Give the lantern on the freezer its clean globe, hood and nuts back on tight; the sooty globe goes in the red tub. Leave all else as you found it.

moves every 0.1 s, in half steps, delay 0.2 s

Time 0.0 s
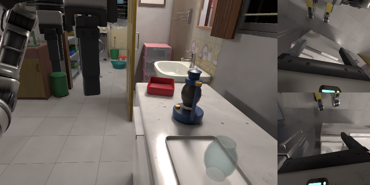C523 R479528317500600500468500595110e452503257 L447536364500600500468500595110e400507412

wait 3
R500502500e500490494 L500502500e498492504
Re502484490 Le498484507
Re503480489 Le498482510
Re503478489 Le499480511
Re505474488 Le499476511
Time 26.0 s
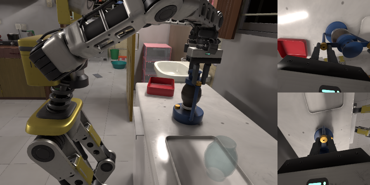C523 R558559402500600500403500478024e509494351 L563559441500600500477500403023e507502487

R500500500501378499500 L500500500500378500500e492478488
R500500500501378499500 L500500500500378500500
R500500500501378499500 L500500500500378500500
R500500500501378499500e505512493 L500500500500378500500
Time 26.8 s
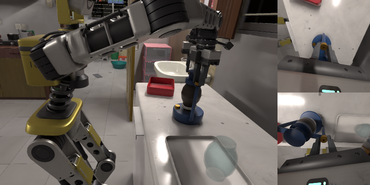C523 R558558402500600499543499410024e513502347 L563559441500600500600500498023e505495483

R500500500500486500500 L499500501500486500500
R500500500501538501500 L500500500500538500500
R500500500501582501500 L500500500500582500500
R500500500500608500500e494482505 L500500500500608500500
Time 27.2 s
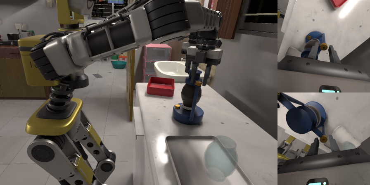C523 R558558402500600499579499439034e513504346 L563559441500600500590500544034e504493482

R500500500500620500500 L500500500500620500500
R499500501500622500500 L500500500500622500500
R500502500500622500500 L500500500500622500500e505512506
R500500500500622500500 L501500501501622499500
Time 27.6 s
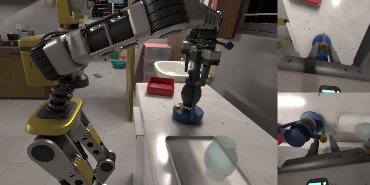C523 R558558402500600500508500400034e512501347 L563559441500600500593500464034e506498485

R500498500500622500500e489476512 L500498500501622499500
R500498500499622501500 L500500500500622500500
R500500500499622501500 L500502500500622500500
R500502500500622500500 L501500501500622500500
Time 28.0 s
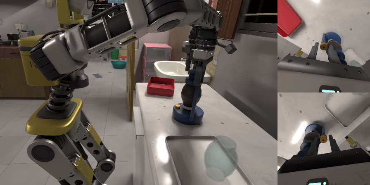C523 R558558402500600500428500431034e510496349 L563558441500600501530501405034e507501486

R500500500501622499500 L500500500500622500500
R500500500500618500500 L500500500500618500500
R500498500500598500500e491478516 L500502500500598500500
R500500500500566500466 L500500500500566500466
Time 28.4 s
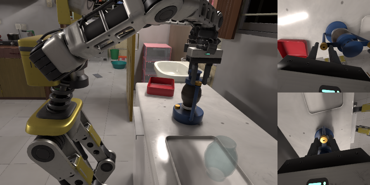C523 R558559402500600500400500502034e509493351 L563558441500600500454500411034e508504488

R500500500500512500500 L500500500500514500500
R500500500501462501500 L500500500500462500500
R500500500500418500500 L500500500500418500500e495484494
R500500500500392500500 L500500500500392500500
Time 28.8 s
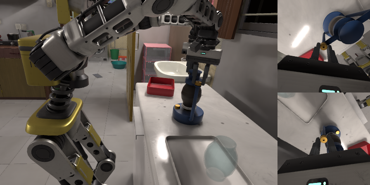C523 R558558402500600500412500547024e507490353 L563558441500600500418500442024e508505489

R500500500500380500500 L500500500500380500500
R500500500500378500500 L500500500500378500500
R500500500500378500500 L500500500500378500500
R500500500500378500500 L500500500500378500500
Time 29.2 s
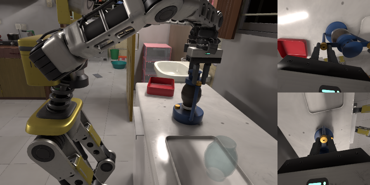C523 R558558402500600500403500478024e509494350 L563558441500600500477500403024e507502487

R500500500500378500500e506516492 L500500500500378500500e493480490
R500500500500378500500 L500500500500378500500
R500500500500378500500 L500500500500378500500
R499500499500378500500 L500500500500378500500
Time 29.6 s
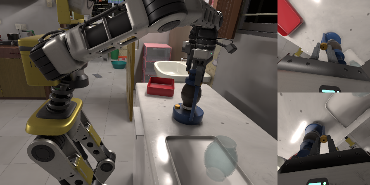C523 R559558402500600500467500406024e512499348 L563558441500600500570500428024e506498485

R499500499500378500500 L500500500500378500500
R499500499500382500500 L500500500500382500500
R499500499500402500500e503508497 L500500500500402500500e491482487
R499500499500434500511 L500500500500432500510
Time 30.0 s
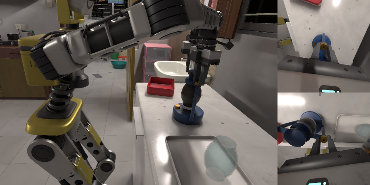C523 R559558402500600500553500415024e513504346 L563558441500600500600500509024e505495483

R499500499500486500500 L500500500500486500500
R499502499500538500500 L500500500500538500500
R501500501500582500500 L499500501500582500500
R501500501500608500500 L500502500500608500500
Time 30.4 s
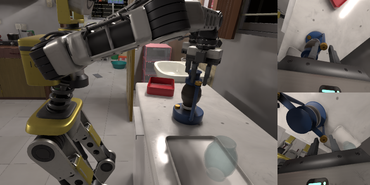C523 R558558402500600500579500439035e513504346 L563558441500600500590500544034e504493481

R500500500500620500500 L500500500500620500500
R500500500500622500500e491478508 L500500500500622500500
R500500500500622500500 L500500500500622500500
R500500500500622500500 L500500500500622500500
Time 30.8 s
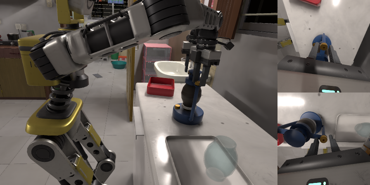C523 R559558402500600500520500402035e512502347 L563558441500600500597500474034e505497484

R500500500500622500500 L500500500499622499500
R499500501500622500500 L500500500500622500500e504512507
R499500501500622500500 L500500500500622500500
R500500500500622500500e489476515 L500500500500622500500
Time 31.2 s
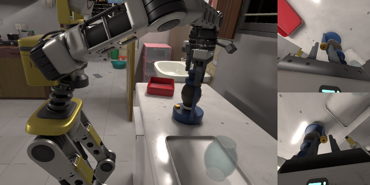C523 R559558402500600500436500423035e511498348 L563558441500600500540500408034e507501487

R501500499501622501500 L500502500500622500500
R500498500501618501500 L500500500500618500500
R500500500500596500500 L500500500500598500500
R500500500500570500500 L500500500500570500500
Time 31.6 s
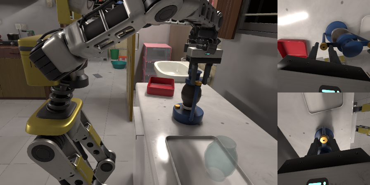C523 R558558402500600500401500513035e508492352 L563559441500600500444500417034e508504488

R500500500500538500500 L500500500500538500500
R500500500500514500500
hold
hold
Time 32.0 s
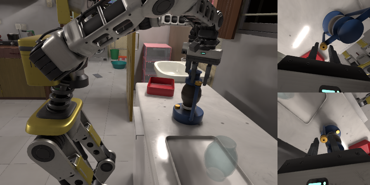C523 R558558402500600500415500553035e507490353 L563558441500600500415500448034e508506489

R500500500500474500465 L500500500500476500466
R500500500500446500500 L500500500500446500500e496488496
R500500500500414500500 L500500500500414500500
R500500500500392500500 L500500500500392500500
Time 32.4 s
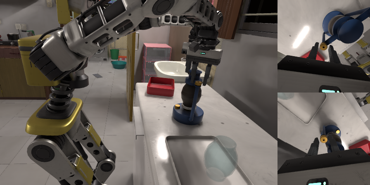C523 R558558402500600500413500549023e507491353 L563558441500600500418500443032e508505489

R500500500500380500500 L500500500500382500500
R500500500500378500500e508516491 L500500500500378500500
R500500500500378500500 L500500500500378500500
R500500500500378500500 L500500500500378500500
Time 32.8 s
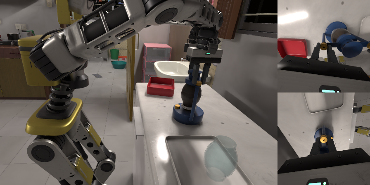C523 R558558402500600500403500478023e510495350 L563558441500600500476500403024e507503487

R500500500500378500500 L500500500500378500500e492478488
R500500500500378500500 L500500500500378500500
R500500500501378499500 L500500500500378500500
R500500500501378499500 L500500500500378500500
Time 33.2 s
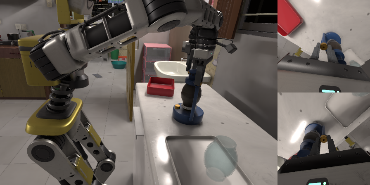C523 R558558402500600500467500406023e512500348 L563558441500600500570500428024e506498485

R500500500500378500500e503512495 L500500500500378500500
R500500500500382500500 L500500500500382500500
R500502500501402499500 L500500500500402500500
R500502500501434499511 L500500500500432500511
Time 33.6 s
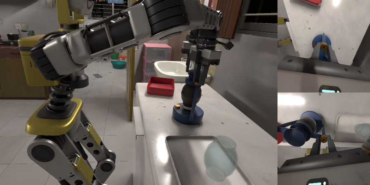C523 R558558402500600500553500415023e513503347 L563558441500600500600500509024e504495483

R500502500500486500500 L500500500500486500500
R500500500500538500500 L500500500500538500500
R500498500500582500500 L500500500500582500500
R500500500500608500500 L500500500500608500500
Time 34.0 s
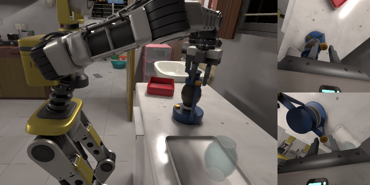C523 R558559402500600500577500436034e513504346 L563558441500600500592500540035e504494482

R500500500500620500500e493480507 L501500501500620500500
R500500500500622500500 L500502500500622500500
R500500500500622500500 L499500501500622500500e505512509
R500500500500622500500 L500500500500622500500
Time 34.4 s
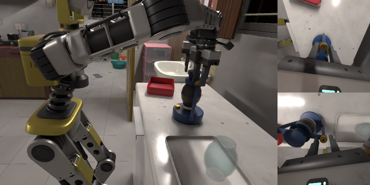C523 R558558402500600500520500402034e512502347 L563558441500600500597500474035e505497484

R500500500500622500500 L500500500500622500500
R500500500500622500500e491478511 L500500500500622500500
R501500501500622500500 L500500500500622500500
R500498500500622500500 L500500500500622500500
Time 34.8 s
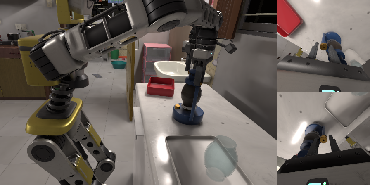C523 R558558402500600500427500431034e510496349 L563558441499600500530500405035e507501487

R500500500500622500500 L500500500499622499500
R500500500500618500500 L500500500500618500500
R499500501500596500500 L500500500500598500500
R500500500501566501466e491484511 L500500500500566500465e500502500
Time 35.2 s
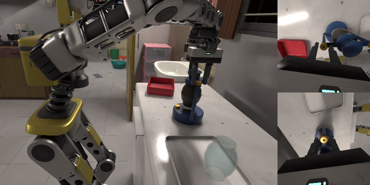C523 R559558402500600500400500503034e509493351 L563558441500600500454500411035e508504488

R500500500500514500500 L500502500500514500500
R500498500500462500500 L500500500500462500500
R500498500500418500500 L500500500500418500500
R500498500500392500500 L500500500500390500500
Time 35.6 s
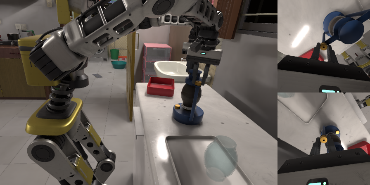C523 R558558402500600500412500547022e507490353 L563558441500600500418500442023e508505488

R500500500500380500500 L500500500500380500500
R500500500500378500500 L500500500500378500500e495482491
R500500500500378500500 L500500500500378500500
R500500500501378499500 L500500500500378500500
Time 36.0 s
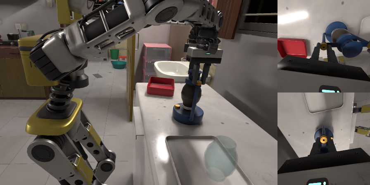C523 R558558402500600500402500478022e509494350 L563558441500600500477500403023e508503488

R500500500500378500500 L500500500500378500500
R500500500500378500500 L500500500500378500500
R500500500501378499500e503514489 L500500500500378500500
R500500500500378500500 L500500500500378500500e492478485
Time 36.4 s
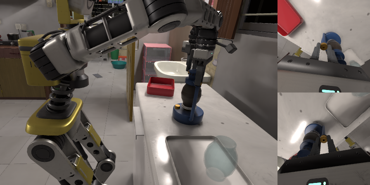C523 R558558402500600499456499410022e512499348 L563558441500600500561500421023e506499486

R500500500500378500500 L500500500500378500500
R500500500500382500500 L500500500500382500500
R500500500500402500500 L500500500500402500500
R500500500500432500512 L500500500500434500511
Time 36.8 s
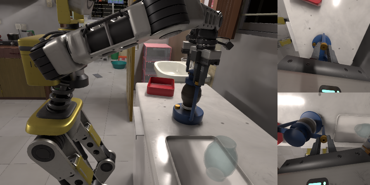C523 R559558402500600500543500410022e513502347 L563558441500600500600500499023e505495483

R500500500500486500500 L500500500500486500500
R500500500500538500500 L500500500500538500500
R500500500500582500500 L499500501500582500500
R500500500500608500500e493480507 L500500500500608500500
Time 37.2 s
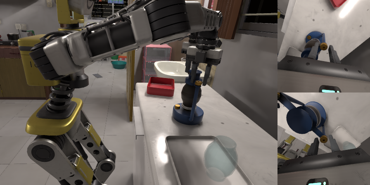C523 R559558402500600500579500439034e514505346 L563558441500600500590500544034e504494482

R500500500500620500500 L500500500500620500500
R500498500500622500500 L500500500500622500500
R500500500500622500500 L501500501500622500500
R500500500500622500500 L500502500500622500500e504512507
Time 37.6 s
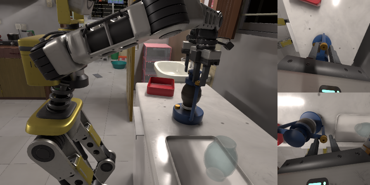C523 R559558402500600499520499402034e512501347 L563558441500600500597500474034e505497484

R500500500500622500500 L500500500500622500500
R500500500500622500500 L500500500500622500500
R500500500500622500500e488476511 L500500500500622500500
R499500501500622500500 L500500500500622500500
